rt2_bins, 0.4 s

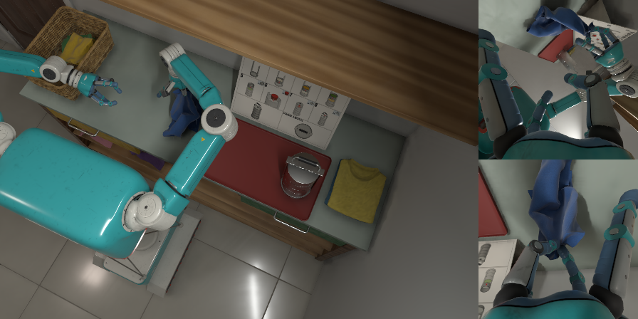R 516 -103 153, 1 -1 -100, 78 63 0, 0, tips 0 -6 123, 95 0 109, 0 7 122, -95 0 109. L 367 81 219, 12 -90 -43, 99 14 -1, 30, tips 0 21 123, 96 0 108, 0 -22 123, -96 0 109. Base. Camera -44 -583 1330, 31 14 -94, 40 -92 0

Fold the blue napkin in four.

0 114 128 147 128 128 148 255 128 128 128 128 128 128 128 128 128 128 128 128 128 128 128 128 128 128 195 128 128 128 128 128 128 128 128 128 128 128 128 128 128 128
